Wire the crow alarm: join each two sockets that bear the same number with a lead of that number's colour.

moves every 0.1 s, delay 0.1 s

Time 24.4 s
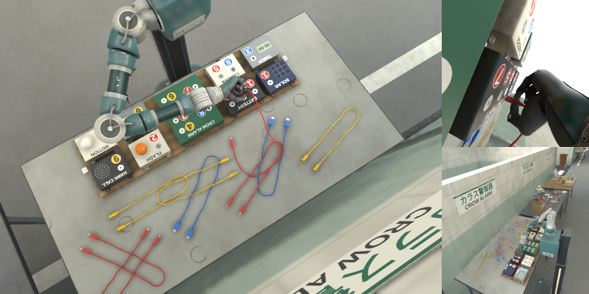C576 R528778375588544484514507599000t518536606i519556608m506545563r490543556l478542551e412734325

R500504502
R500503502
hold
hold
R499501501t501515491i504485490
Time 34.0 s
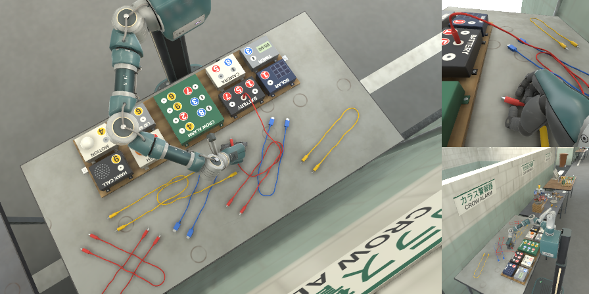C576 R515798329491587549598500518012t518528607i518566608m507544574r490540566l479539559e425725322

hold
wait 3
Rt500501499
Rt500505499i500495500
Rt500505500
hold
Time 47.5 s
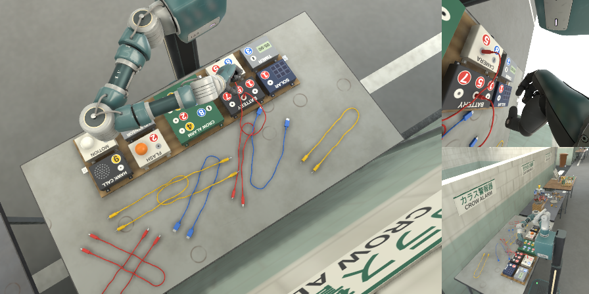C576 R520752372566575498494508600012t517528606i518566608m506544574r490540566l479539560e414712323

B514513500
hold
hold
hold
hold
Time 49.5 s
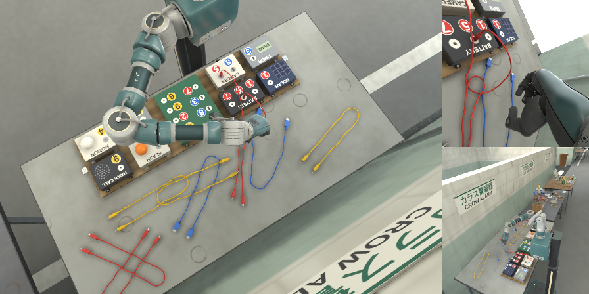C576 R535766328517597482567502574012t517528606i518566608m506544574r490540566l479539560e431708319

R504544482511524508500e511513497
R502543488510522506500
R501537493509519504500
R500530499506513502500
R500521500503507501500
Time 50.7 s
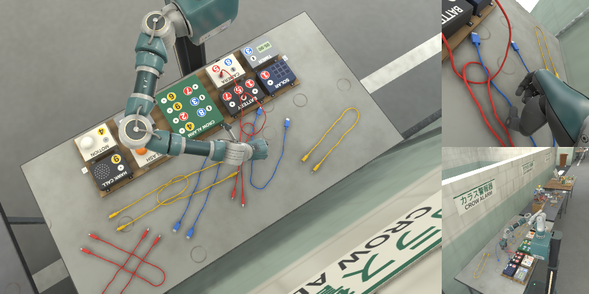C576 R535792320500600500592500539012t517528606i518566608m506544574r490540566l479539560e437717317

R501505501
R501505502
R501505502
R501506501
R501506501
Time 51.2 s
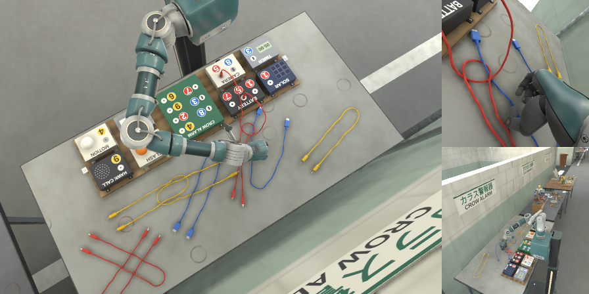C576 R536795320500600500592500539012t517528606i518566608m506544574r490540566l479539560e438719317

R502505501
R502505501
R501505501
R501505502
R501505502
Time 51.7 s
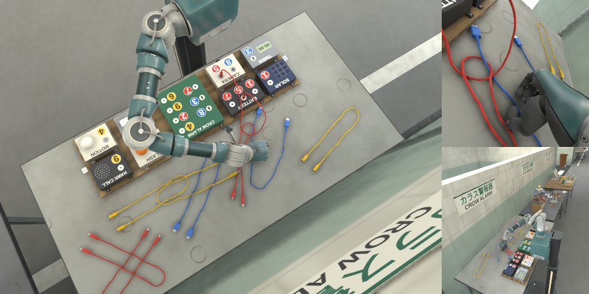C576 R537798320500600500592500539012t517528606i518566608m506544574r490540566l479539560e440720317

R500499501
R499499502i499501501
hold
hold
hold
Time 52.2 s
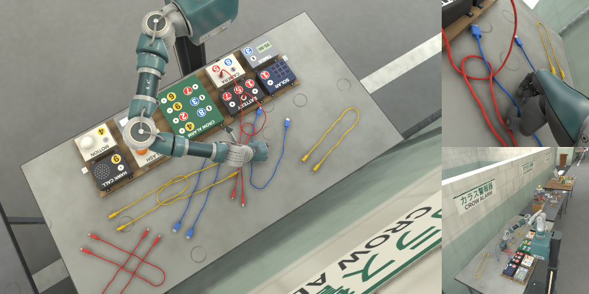C576 R537798320500600500592500539012t517528606i517566607m506544574r490540566l479539560e440721317

Ri500501501
Ri500500501
Rt500505500i500496501
Ri500495500
hold
Ri500495500
Rt500501500i500495500
Rt500501500
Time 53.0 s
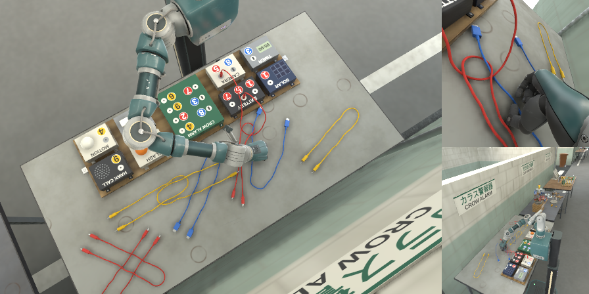C576 R537798320500600500592500539005t517532606i518562608m506543574r490540566l479539560e440721317

Rt500502500i500495500
Rt500503500i500495500
Rt500503500
Rt500503500i500495500
Rt500503500i500495500
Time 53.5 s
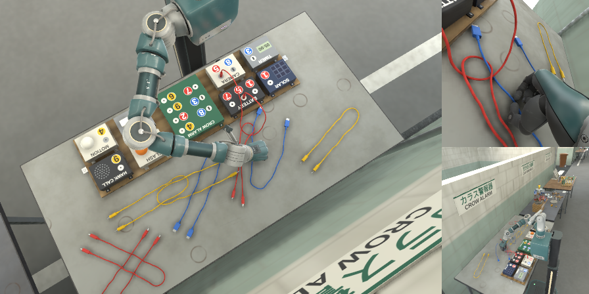C576 R537798320500600500592500539000t517535607i519556608m506543574r490540566l479539560e440721317

Rt500503500
Rt500503500i501495499
Rt500504500i501495499
Rt501505499i501495498
Rt500501499i500499499
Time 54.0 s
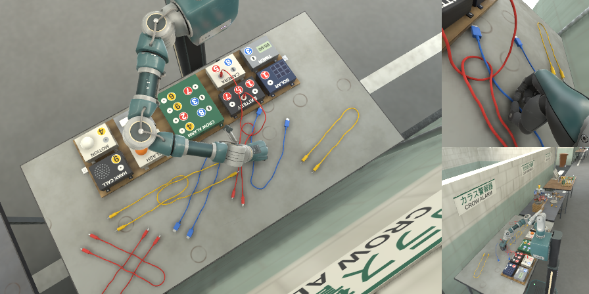C576 R537798320500600500592500539000t517538607i519552608m506543574r490540566l479539560e440721317

Rt501506496i501494496m500500499r500500499l500500499
Rt502510494i502491494m501500497r500500497l500500497
Rt502512492i502488492l501500497
Rt502512493m500500497r500500497
R500499501m500500497r500500497l501501497
R500497501m500500497
R501490501m500500497r500500497
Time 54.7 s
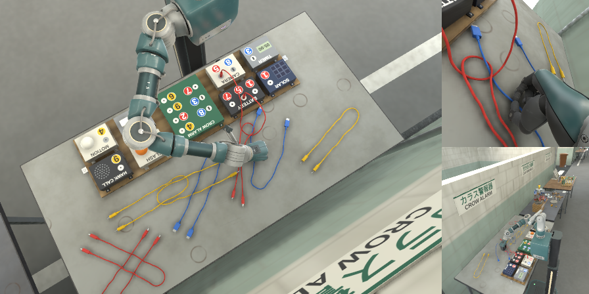C576 R537798320500600500592500539000t518539607i520551608m506544570r491540562l480539556e440721317

R501482500m500500497r500500497l500500498
R505475492500503500500m500500497l500500498
R511470480500508500500m500500497r499501498l500500498
R518472469500512500500l500501498
R522479462500514500500m500501498r499501499
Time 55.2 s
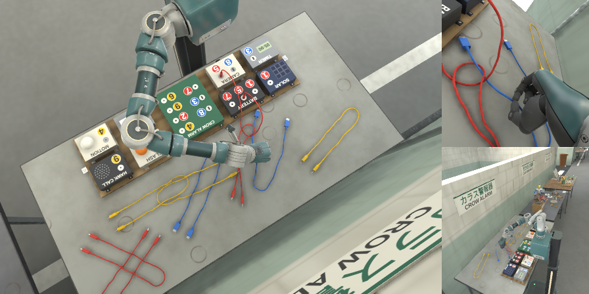C576 R539788316500600500594500534000t518538607i520551608m507544565r491540558l479540553e440716317

R524487458499515500500r500501499l500501499
R524493456499515500500m500501499r500501499l500501499
R524498455499515500500
R523503456499515499500r500501499
R521508461499514499500r500502499
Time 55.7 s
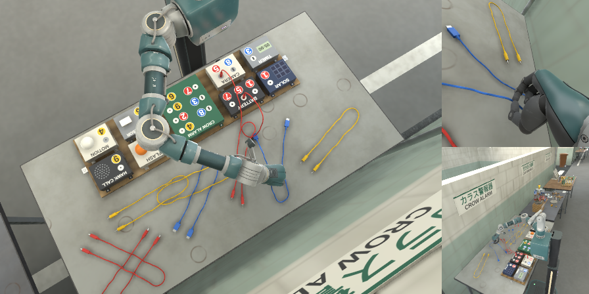C576 R551782293499600500600501508000t518538607i520551608m506545563r490542557l478541551e453715316

R517513467499513500500
R512516478499509500500
R507516488499505500500
R503512495
R501505499499501500500
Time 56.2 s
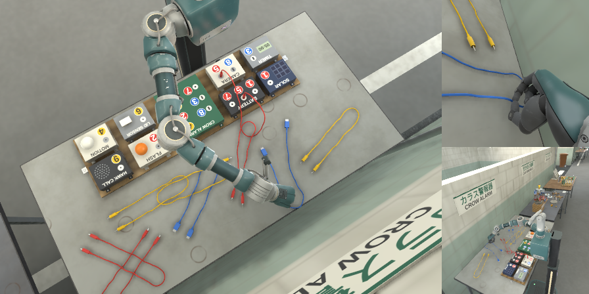C576 R560789277500600501599500488000t518538607i520551608m506545563r490543556l478542551e466720317

hold
hold
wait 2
Rt501509494i501492494m500500501r500499501l500500501
Rt500500498i499503498m500499505r500498504l500500503
Rt500489499i498515499m500498508r500498508l501498507
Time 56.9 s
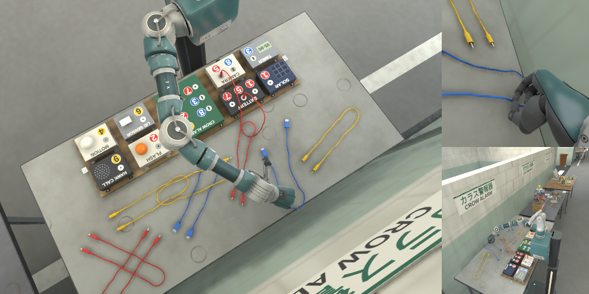C576 R560790277500600500599500487000t518538607i520551608m506545563r490543556l478542551e467721317

Rt499486501i497518500m500500506r500498508l501498505
Rt500486502i498516501m500500504l500499503
Rt500493500i499507500m500500505r500499503l500500502
Rt500498499r500500502l500500502
hold
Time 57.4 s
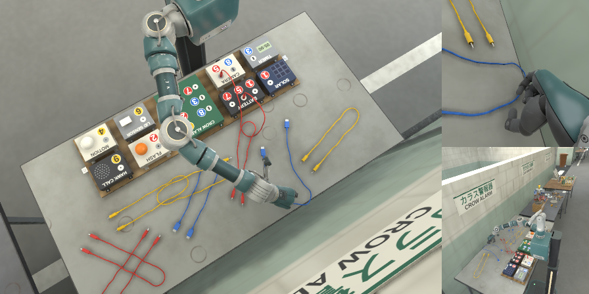C576 R560790277500600500599500487018t517524607i517570608m507543572r490540565l478540557e467721317

R500496502l500500501
R500492502l500500501
R500481501
R500468501
R500456502
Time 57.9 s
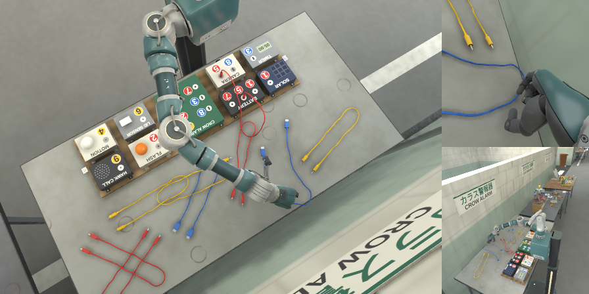C576 R560787277500600500599500488017t517524606i517570607m506543575r490540566l478540559e466719317

R500450502
R501461502
R501482502
R500497502
hold
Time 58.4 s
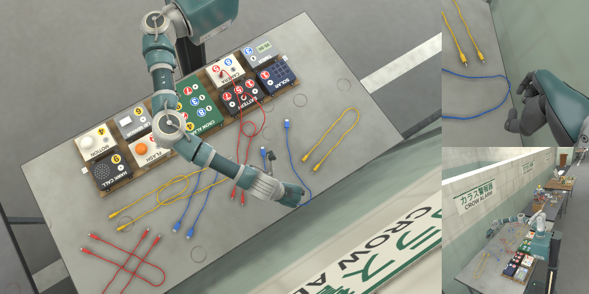C576 R560768277500600500599500487017t517524606i517570607m506543575r490540566l478540559e464709317

hold
hold
R497489502500498500500t500503500i500497500
R492479502500494500500t500501500i500499500m500500499
R485476503500485499500t500505499i500496499m500500498r500500498l501500499
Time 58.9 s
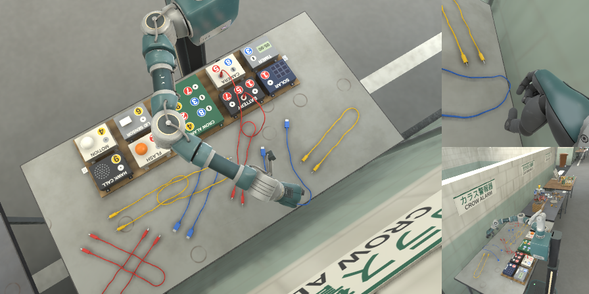C576 R559765277500600500599500490016t517525606i517569607m506543575r490540566l478540559e464708317

R479480504501477500500t500502500i500497500m500501500r499500500l500499500
R474485504501473500500t500502499i500497499m500500499r500500499
R472489504501472500500t500499501i500499501m500500501r500500501
R469493505501473501500t501500500i500499500
R468496506501473501500t501505499i501495499m500500498r500500498l501501498
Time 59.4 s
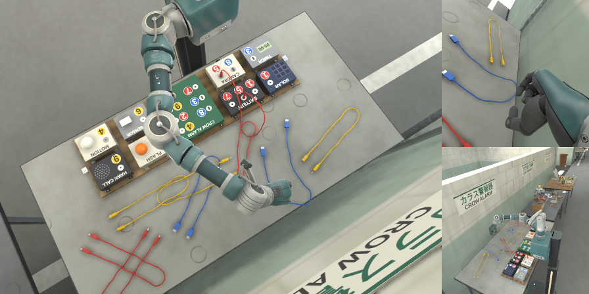C576 R546757278500600501594499533012t517528606i517566607m507543574r490540566l478539559e460709316

R467498506502472501500t500501500i500499500m499500500r499500500l501500500
R467501505502472502500i500501501m500500501r500500501
R466503505501473502500r500500501
R465506506501473502500
R463508506501472503500
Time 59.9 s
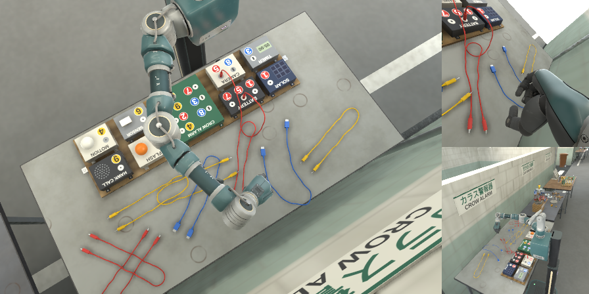C576 R528757279498600502567500574010t517529606i518565608m506543574r490540566l479539559e459710316

R462510506502472503500
R462513506502473504500
R464514506501475504500
R477509504500484503500
R492503503500494501500
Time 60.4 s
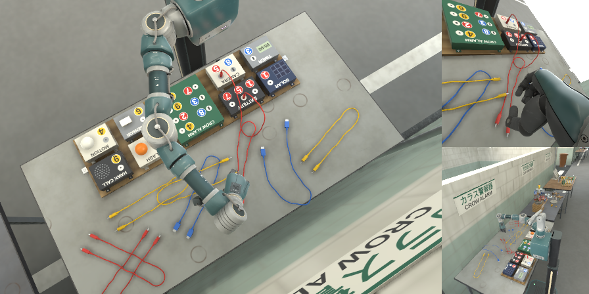C576 R509763281493600502525500597011t517529606i518565608m507543575r490540566l479539559e457712316

hold
hold
hold
hold
R500498502
R500494502e503494501
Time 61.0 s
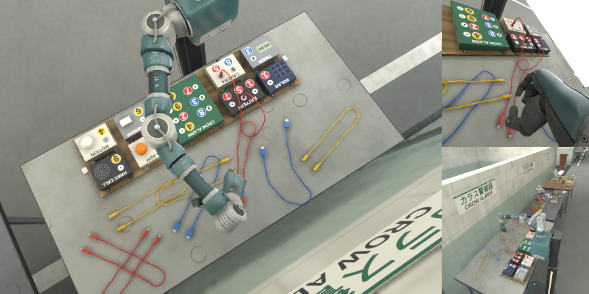C576 R508763281493600502523500597011t517529606i518565608m507543575r490540566l479539559e457713316

R500489502e504487500
R500484502e504483500
R500480502e503484500
R500474502e503480500
R500475502e503478500
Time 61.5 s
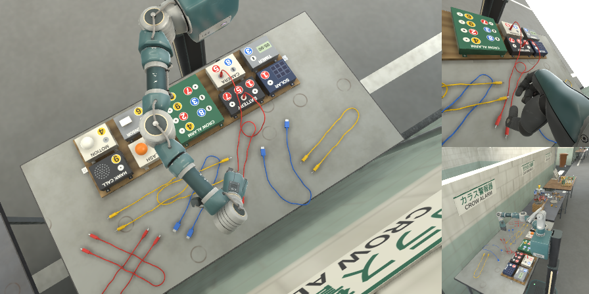C576 R508755281493600502523500597011t517529606i518565608m507543575r490540566l479539559e457706316

R500477502e504479500
R500480502e504482500
R500483502e503485500
R500482502e503483500
R500479502e504480500
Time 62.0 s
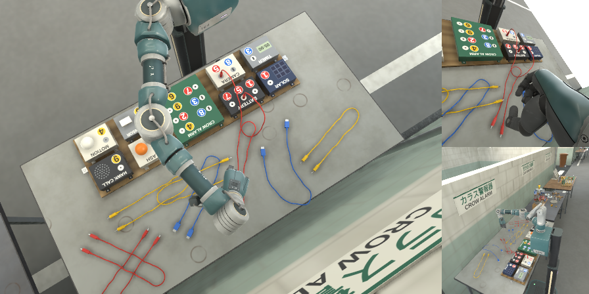C576 R508744281493600502523500597011t517529606i518565608m507543575r490540566l479539559e457695316

R500479502e504481500
R500482503e503484500
R500487502e503489500
R500484502e503487500
R500481502e504482500
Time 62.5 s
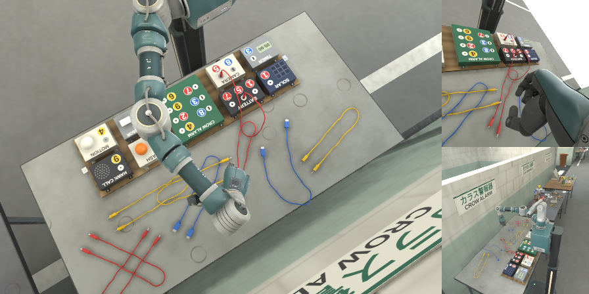C576 R508735281493600502523500597011t517529606i518565608m507543575r490540566l479539559e457685316

R500484503e503484500
R500484502e504486500
R500483502e504485500
R500488502e504490500
R500489502e503492500
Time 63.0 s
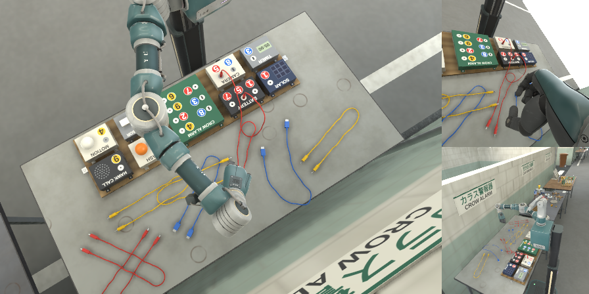C576 R508727281492600502523500597011t517529606i518565608m507543575r490540566l479539559e457676316

R500484502e503485500
R500479502e504480500
R500477503e504478500
R500481503e504482500
R500486502e504489500
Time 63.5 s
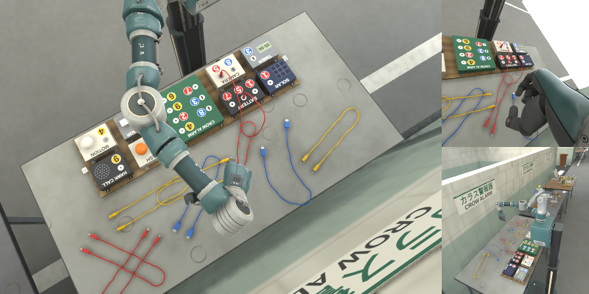C576 R508717281493600502523500597011t517529606i518565608m507543575r490540566l479539559e457667316

R500488502e504488500
R500489502e503491500
R501487503e503490500
R500490503e504489500
R500494502e504494500
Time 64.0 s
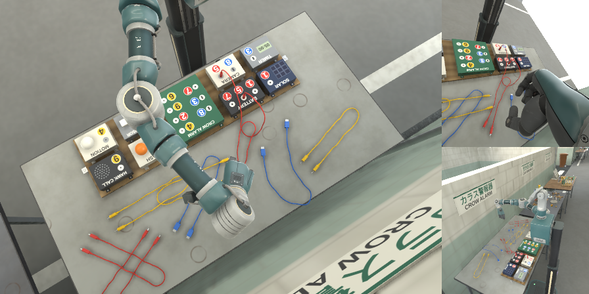C576 R508711281493600502523500597011t517529606i518565608m507543575r490540566l479539559e457661316

Re505500500
hold
hold
R500498503
hold
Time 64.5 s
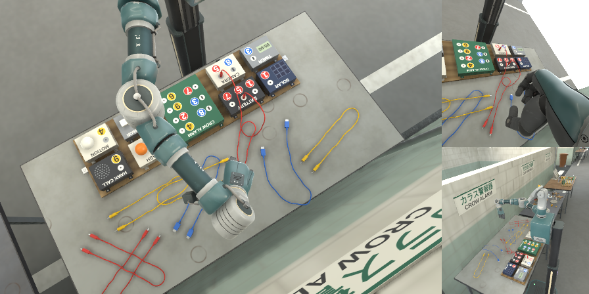C576 R508710281492600502523500597011t517529606i518565608m507543575r490540566l479539559e457659316

B500498505
B500494515
B501488530
B502483544
B503478555
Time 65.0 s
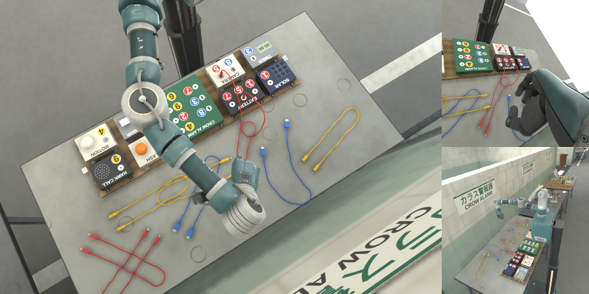C576 R515710282493600502517500599011t517529606i518565608m507543575r490540566l479539559e460659314

B503474564
B503472570
B504471574
B504471575
B504472573
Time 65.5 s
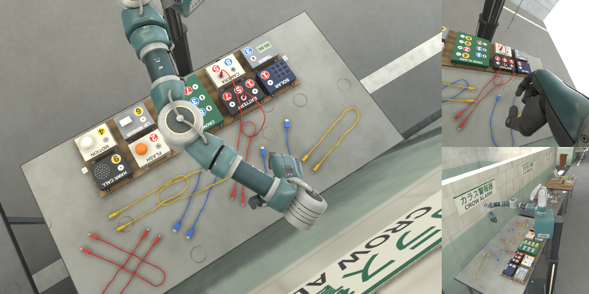C576 R542710285492600500492500600011t517529606i518565608m507543575r490540566l479539559e480659304

B503474568
B503476560
B502480550
B502485538
B501491524
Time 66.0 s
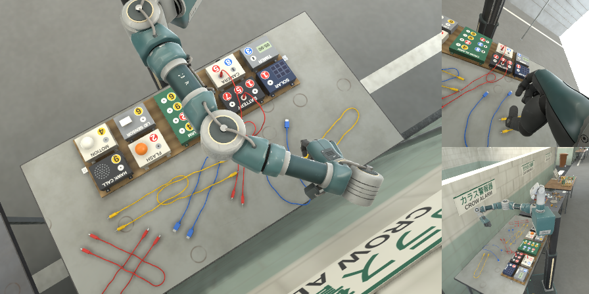C576 R565710295492600498469500595011t517529606i518565608m507543575r490540566l479539559e502659298

B500496510
hold
hold
hold
hold
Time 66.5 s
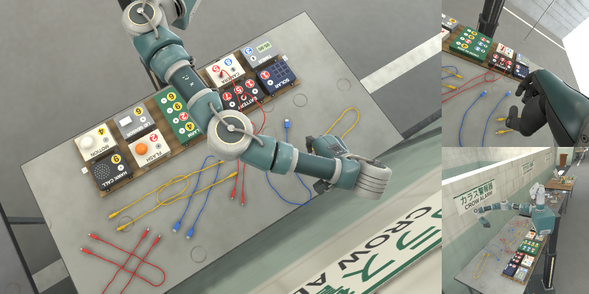C576 R568710297493600498467500594011t517529606i518565608m507543575r490540566l479539559e506659298

hold
R484509494499489501500
R469518487498477503500
R461524483498473504500
R462527483498473504500e486504492
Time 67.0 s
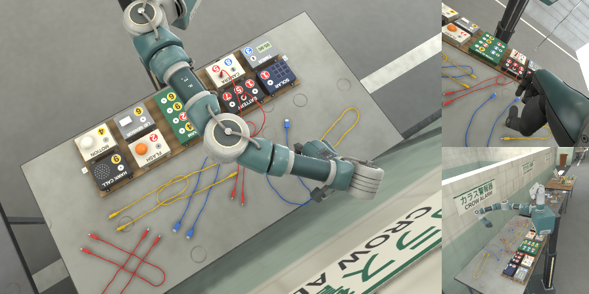C576 R560715292491599494447500585011t517529606i518565608m507543575r490540566l479539559e504660296

R464532483497474504500
R466534484496475504500
R468538486495476504500
R470539487494477504500
R472542488494479503500
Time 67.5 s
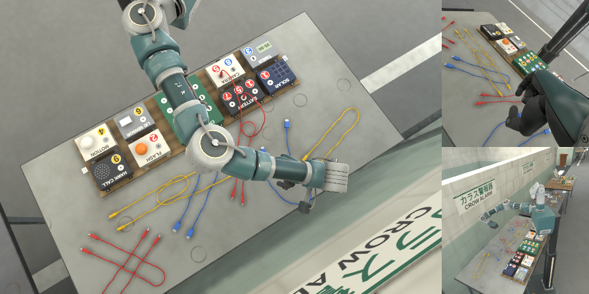C576 R542734282490598483415500552011t517529606i518565608m507543575r490540566l479539559e495663291

R475544489494481503500
R478546490493483503500
R481547492493485502500
R484548493492486502500
R487549495492487502500
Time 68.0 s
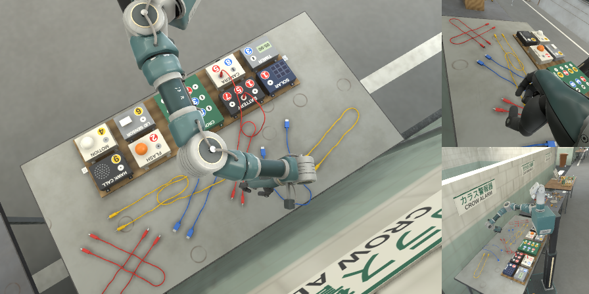C576 R530759275493595468402500522011t517529606i518565608m507543575r490540566l479539559e490672290

R490550496491489501500
R491549497491491500500
R494545499492493500500e514526515
R496539500493495500500
R498530500495497500500
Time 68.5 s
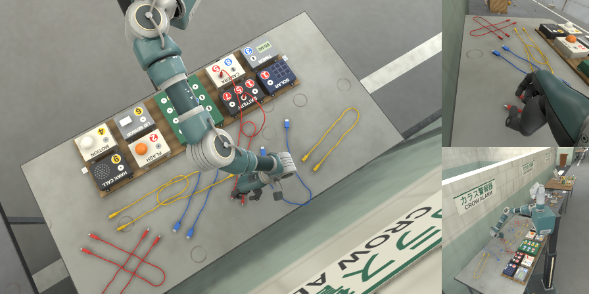C576 R526785272498588453400500505011t517529606i518565608m507543575r490540566l479539559e495685296

R498521501497498500500
R499510501
R499503501
hold
hold
hold
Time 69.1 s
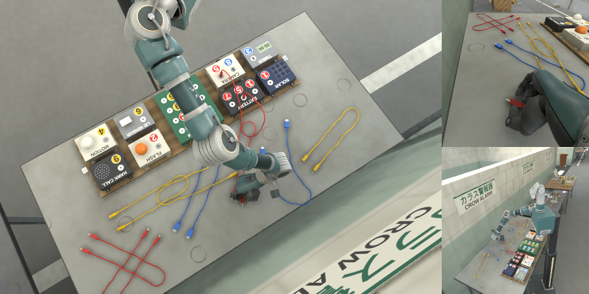C576 R526793271499587450400500502011t517529606i518565608m507543575r490540566l479539559e498693301

R498499503
R497500505
R496501506
R496502506500501500500
R496502504
R498503502
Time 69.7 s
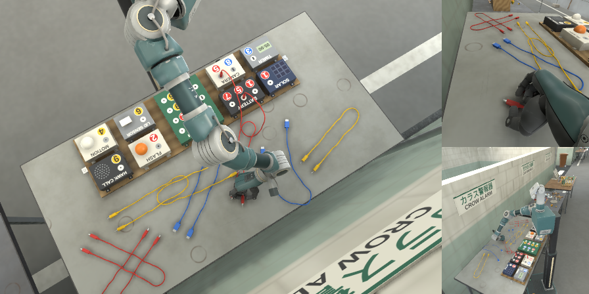C576 R525794273499587450400500503011t517529606i518565608m507543575r490540566l479539559e498693300

R499504501
R500504502
R500504502
R500504501
R499504501
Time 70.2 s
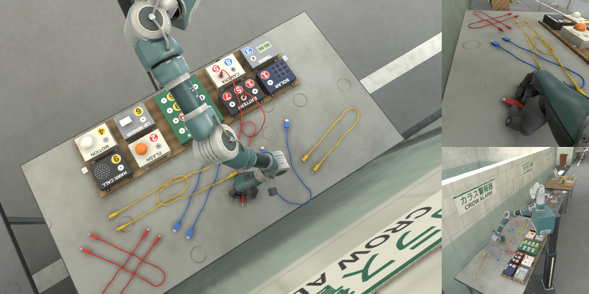C576 R524796274499587450400500503011t517529606i518565608m507543575r490540566l479539559e498695302

R499504501
R499499501
hold
Ri499501500
hold
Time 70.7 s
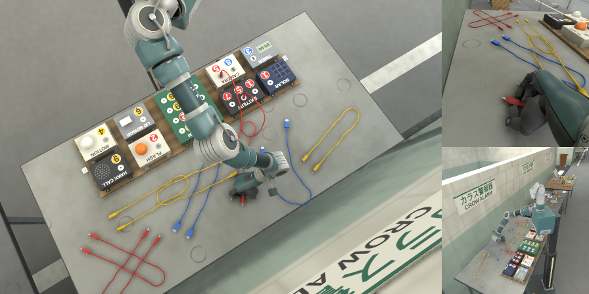C576 R524797273499587450400500503011t517529606i518565608m507543575r490540566l479539559e499695302

hold
hold
hold
hold
R498500502
